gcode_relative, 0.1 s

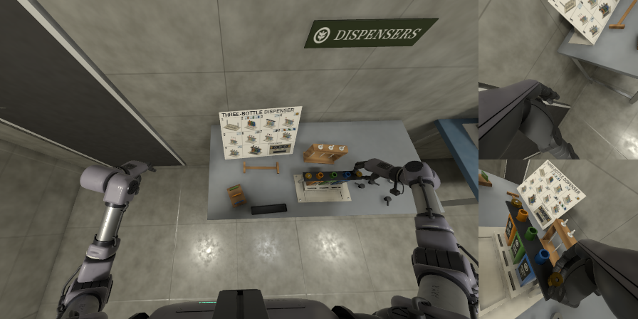R 419 -603 154, 0 0 -100, 83 56 0, 22, tips 14 28 124, 22 65 125, 5 65 125, -12 43 55, -28 40 51. L 394 404 240, -22 22 -95, -92 26 28, 96, tips 15 12 123, 26 -105 124, 5 -106 125, -16 -106 122, -40 -102 103. Base. Camera 216 -2 917, 36 -1 -93, -3 -100 0

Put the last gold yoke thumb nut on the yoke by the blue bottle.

T1 G91 G1 X-0.2 Y-0.8 Z-0.8 A0.0 B0.0 C-4.0 S6.9
